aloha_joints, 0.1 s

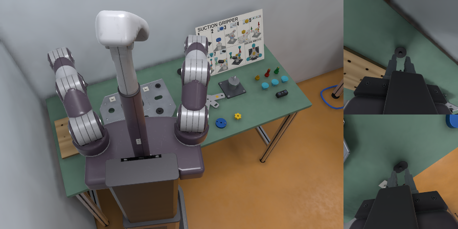R joints 11 44 47 119 0 -30 6, 224 -220 64, 0 0 -100, -29 -96 0, 23. L joints 18 73 9 66 1 32 21, 526 343 64, 0 0 -100, 65 -76 0, 24. Torso joints 890. Base. Camera -483 -50 1365, 53 -6 -85, -12 -99 0
[0.322, 1.274, 0.156, 1.144, 0.009, 0.564, 0.373, 0.25, 0.190, 0.771, 0.816, 2.073, -0.002, -0.522, 0.106, 0.25, 0.890, 0.000, 0.000, 0.000]

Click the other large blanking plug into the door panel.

[0.322, 1.304, 0.153, 1.119, 0.009, 0.563, 0.372, 0.25, 0.187, 0.802, 0.822, 2.044, -0.002, -0.529, 0.109, 0.25, 0.890, 0.000, 0.000, 0.000]
